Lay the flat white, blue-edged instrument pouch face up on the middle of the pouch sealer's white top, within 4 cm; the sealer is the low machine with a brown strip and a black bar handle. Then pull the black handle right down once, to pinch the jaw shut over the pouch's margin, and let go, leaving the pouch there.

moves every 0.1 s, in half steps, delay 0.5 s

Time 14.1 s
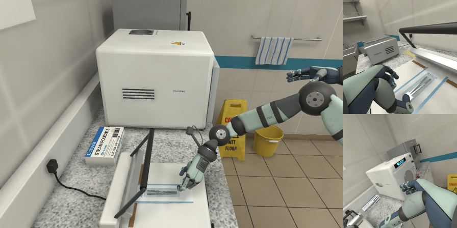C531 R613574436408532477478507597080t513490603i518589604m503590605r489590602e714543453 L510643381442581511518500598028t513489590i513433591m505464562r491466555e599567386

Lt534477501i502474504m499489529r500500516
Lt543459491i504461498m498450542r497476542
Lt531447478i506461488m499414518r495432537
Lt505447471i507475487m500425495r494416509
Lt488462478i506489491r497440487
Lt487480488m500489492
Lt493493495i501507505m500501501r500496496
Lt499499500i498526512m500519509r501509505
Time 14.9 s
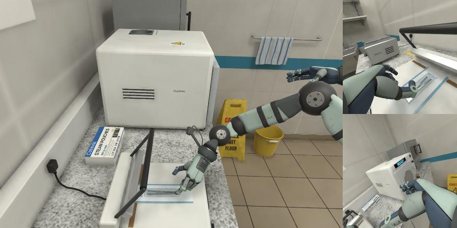C531 R613574436408532477478507597080t513490603i518589604m503590605r489590602e714543453 L510643381442581511518500598028t547469592i515406596m504451595r491465576e600567386

Lt502503503i497541508m500539509r502529510
Lt502504504i498539499m500542501r503543504
Li499523495m500530495r502536498
Lt503503502r501522493
Li500504498m500507496
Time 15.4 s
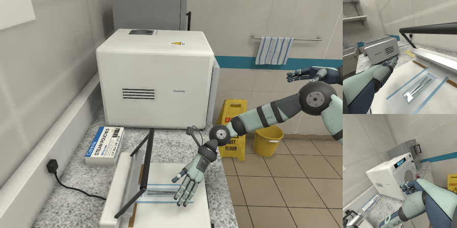C531 R613574436408532477478507597080t513490603i518589604m503590605r489590602e714543453 L510643381442581511518500598022t550414562i522383584m504376591r485383586e600567386

hold
L503496500i500501499
L501490501496506501500
L500484503489514502500
L501476504481520503500
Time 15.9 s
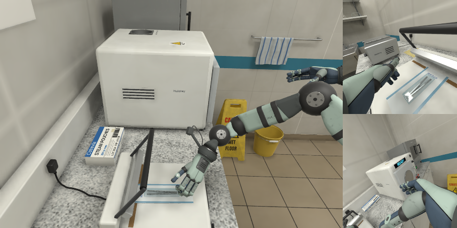C531 R613574436408532477478507597080t513490603i518589604m503590605r489590602e714543453 L510643381442581511518500598000t552418566i519430590m504426596r489431591e600567386

L500470506477524504500
L500468506477526504500
L500468506477528504500
L498468507476528506500
L498468507476526506500
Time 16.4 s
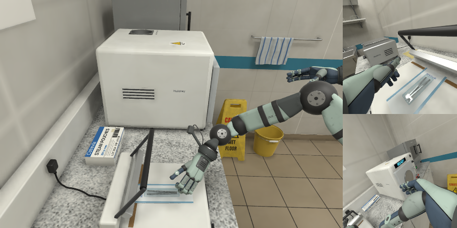C531 R613574436408532477478507597080t513490603i518589604m503590605r489590602e714543453 L510642381442581510523504597000t554419567i519432588m504430593r489434589e601567386

L498468507477526504500e514492504
L500468508477528504500e511488498
L500468506476528503500e509486495
L500468506474528504500e505484490
L497468505477528504500e499482484
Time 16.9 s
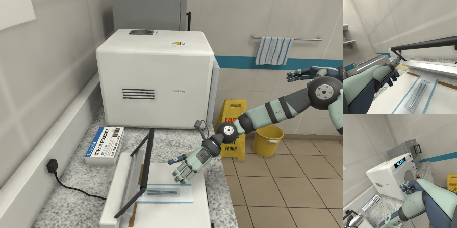C531 R614574436408532477478507597080t513490603i518589604m503590605r489590602e714543453 L509634383441581507545525586000t554419567i519432588m504430593r489434589e607565390

L494470505477528504500e497484484
L488472508477528504500e496490490
L481474509477526504500e495498494
L471476510476526506500
L464478511476528506500
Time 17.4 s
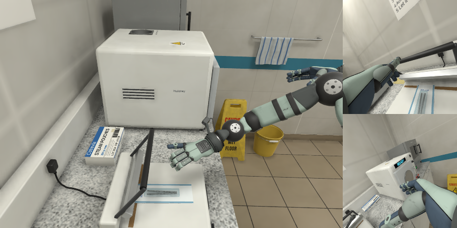C531 R614574436408532477478507597080t513490603i518589604m503590605r489590602e714543453 L508626386440580504563544564000t554419567i519432588m504430593r489434589e611561389

L456482510477528504500
L453482510477528504500
L450486510477528504500
L450494510479526503500
L456518507486516502500
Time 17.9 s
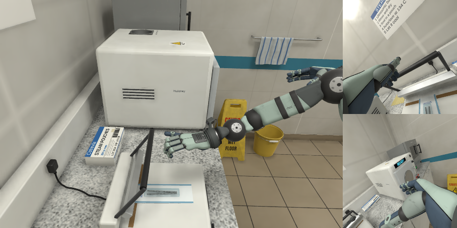C531 R614574436408532477478507597080t513490603i518589604m503590605r489590602e714543453 L503619388437578502573558535000t554419567i519432588m504430593r489434589e610558386

L467540502494508503500
L484548501
L499540499
L504520499
hold
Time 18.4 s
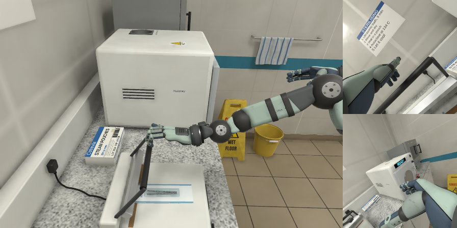C531 R613574436408532477478507597080t513490603i518589604m503590605r489590602e714543453 L490615391435576501576565502000t554419567i519432588m504430593r489434589e602561383

L504498499
hold
L507502499
L518512500499500499500
L533522498500500497500
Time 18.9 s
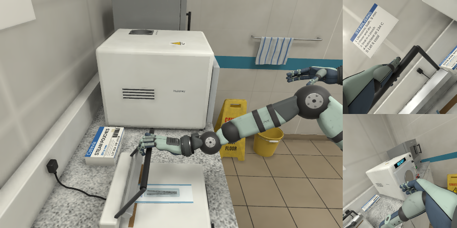C531 R613574436408532477478507597080t513490603i518589604m503590605r489590602e714543453 L485625392434575502575566498000t554419567i519432588m504430593r489434589e596569384

L547534498502500496500
L554544497500500494500
L551554497499500493500t501501501
L547560498499500493500
L540566499499500493500t500502501
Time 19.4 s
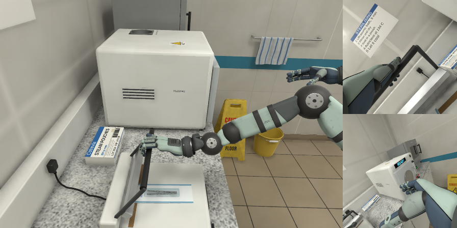C531 R613574435408532477478507597080t513490603i518589604m503590605r489590602e714543453 L487626392435576501576565498000t554419567i519432588m504430593r489434589e597569384

L531570499499500493500t501502501e496536520
L523568498499500493500t500502501i500501499
L517564498t501502502i500501499
L510554499499500496500t500501502
L506542497499498496500i500502500
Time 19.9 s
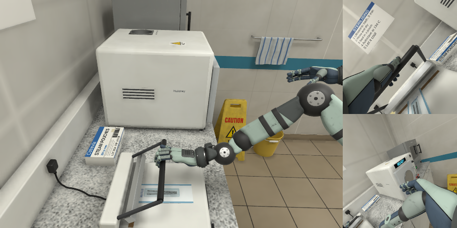C531 R614574436408532477478507597080t513490603i518589604m503590605r489590602e714543453 L499639391439579502579561498000t554419566i519432588m504430593r489434589e600569388

L504532499t500501502
L501524499
L501518499
L500516497t502504504
L500514497497500497500
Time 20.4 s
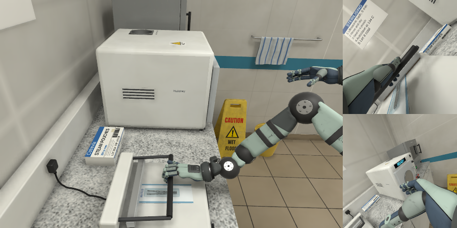C531 R614574436408532477478507597080t513490603i518589604m503590605r489590602e714543453 L505655391443582502582557497000t554420566i519432588m504430593r489434589e598578391

Lt503505505
L499508496
L497488494t504506506
L493462495497500500500t504506506i500499500
L485434498497500505500t503506506i500499500
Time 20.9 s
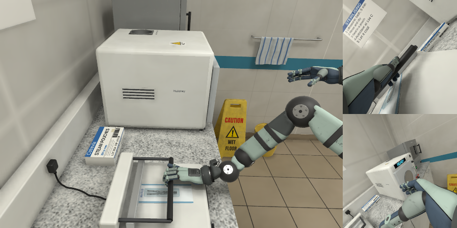C531 R614574436408532477478507597080t513490603i518589604m503590605r489590602e714543453 L506659392442582502582558498000t552417564i519433588m504430593r489434589e597581392

L480416499500500508500
L470412500500500508500t501502502
L462418499500500508500t500501501e505474488
L453426499500500508500
L449434500500500506500t499500500
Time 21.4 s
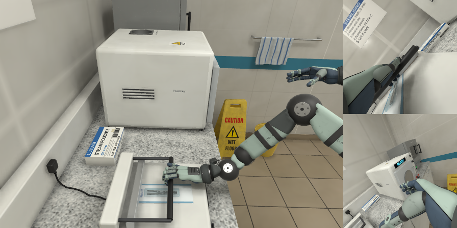C531 R613575436408532477478507597080t513490603i518589604m503590605r489590602e714543453 L505656391443582502582557498000t555421568i519433588m504430593r489434589e598578391

L452432500500500506500t499499500
L462424499t500499499
L490414498500500503500t500498497
L526408496500500503500t500498497
L568430498t500498498
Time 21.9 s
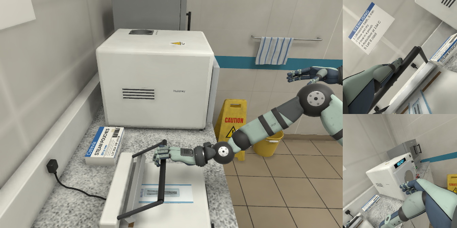C531 R614574436408532477478507597080t513490603i518589604m503590605r489590602e714543453 L496634391437578502578563498000t555423571i519433588m504430593r489434589e600569387

L596456497t500499499
L602474497e574448493
L592480495e557446471
L570486497e536456465
L545490497e520472474
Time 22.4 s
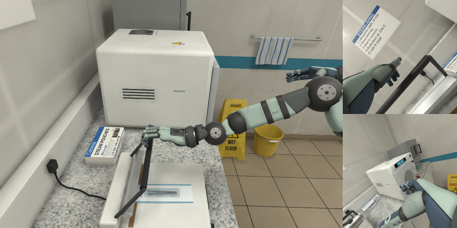C531 R613574435408532477478507597080t513490603i518589604m503590605r489590602e714543453 L489614391435576502576565498000t554421568i519432588m504430593r489434589e602560382

L523496498e506488486
hold
hold
hold
L503498497
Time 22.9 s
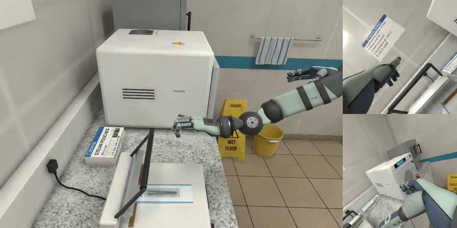C531 R614574436408532477478507597080t513490603i518589604m503590605r489590602e714543453 L513606391434575502575566497000t554420567i519432588m504430593r489434589e619546378

hold
hold
hold
hold
hold
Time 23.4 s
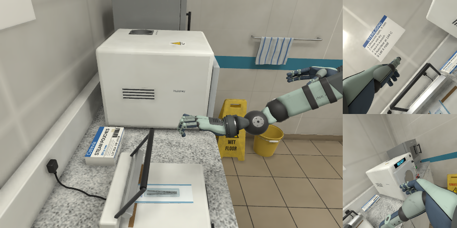C531 R613574436408532477478507597080t513490603i518589604m503590605r489590602e714543453 L515606391435576502576565497000t554420567i519432588m504430593r489434589e621544376

hold
hold
hold
hold
hold
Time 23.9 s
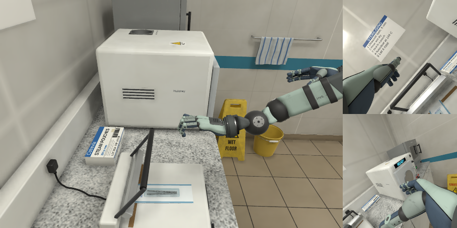C531 R613574436408532477478507597080t513490603i518589604m503590605r489590602e714543453 L515605391435576502576565498000t554420567i519432588m504430593r489434589e621544376

hold
hold
hold
hold
hold
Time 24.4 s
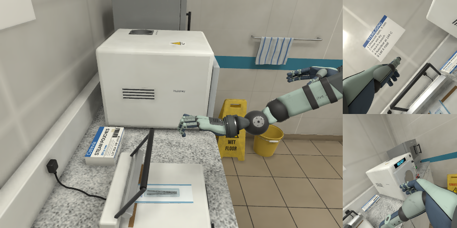C531 R613574436408532477478507597080t513490603i518589604m503590605r489590602e714543453 L515605391435576502576565497000t554420567i519432588m504430593r489434589e621544376

done
